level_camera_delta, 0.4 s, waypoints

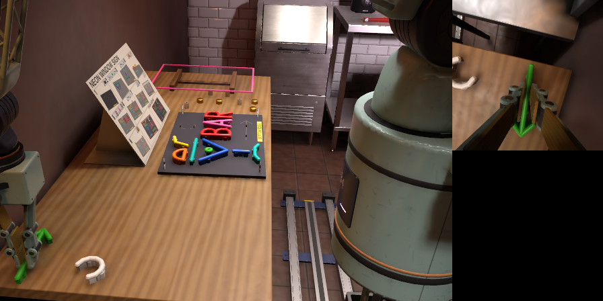R -419 665 721, 0 100 0, -100 0 -1, 10. Base. Camera 694, 1 48 88, 100 -2 0

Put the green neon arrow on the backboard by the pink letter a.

R506445507500500500490 B500500500
